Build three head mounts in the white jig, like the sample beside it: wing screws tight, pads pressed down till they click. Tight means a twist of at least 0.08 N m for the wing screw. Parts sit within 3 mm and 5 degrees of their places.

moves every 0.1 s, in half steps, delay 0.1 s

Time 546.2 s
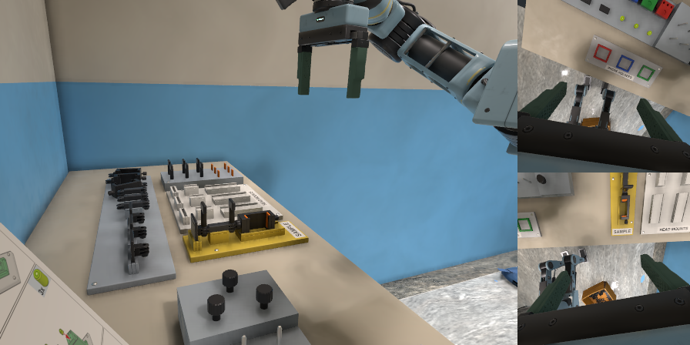C516 R529504393499600500448499585110e578472448 L568516281499600500447500585110e620474226

hold
B499499501
B498495503
B496490506
B494485509
B493480512
B491476514
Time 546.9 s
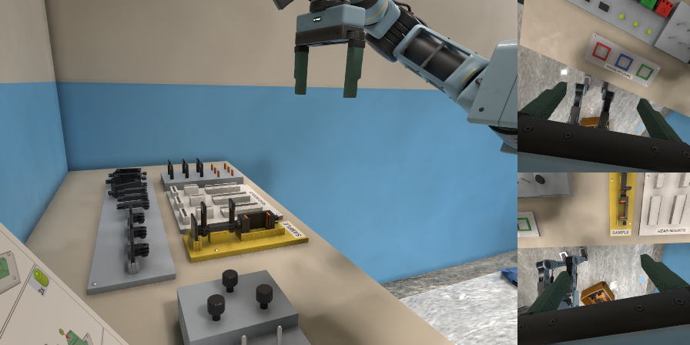C516 R528504395499600501446499584110e575472451 L568516283499600500446500584110e621474230

B490473516
B488470518
B487467520
B487465521
B487464521
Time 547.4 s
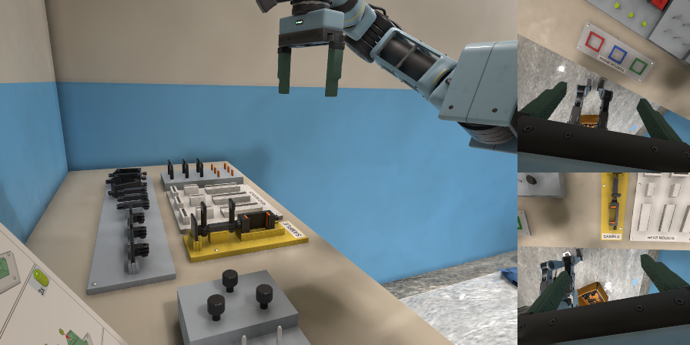C516 R521504402499600501441499581110e565472462 L569516294499600500440500580110e625474244

B487463522
B486464522
B486465521
B487466520
B488468519
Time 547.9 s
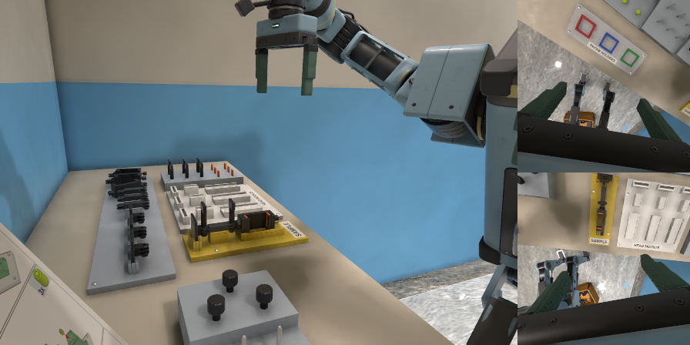C516 R510504413499600500434499575110e547472476 L568516309499600500433500574110e628474265

B489471518
B491474516
B492478513
B493482510
B495487508
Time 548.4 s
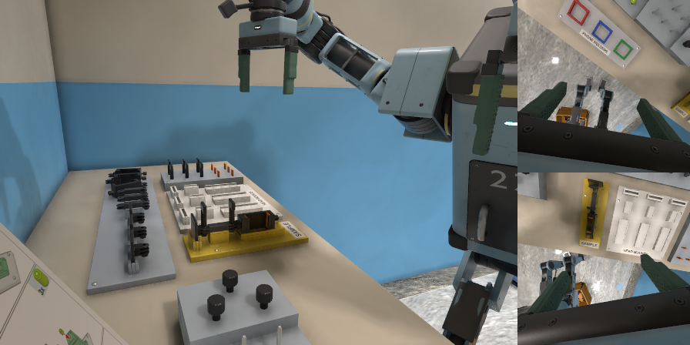C516 R503504418499600500429499571110e538472483 L566516318499600500429500570110e629474276

B497492505
B498496502
B498497502
B495494505
B491488509
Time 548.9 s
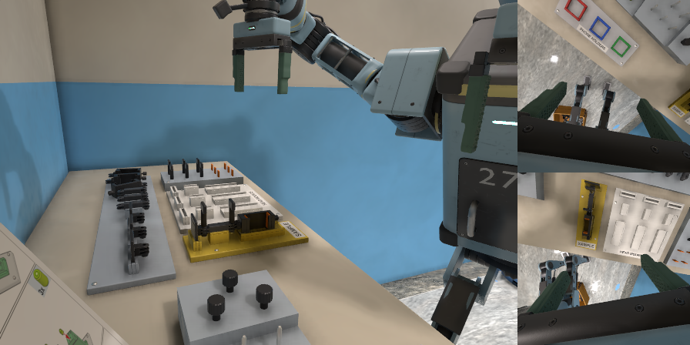C516 R501504420499600500428499569110e534472486 L566516320499600500428500569110e630474281

B487482512
B484477515
B481473518
B479470521
B477467523
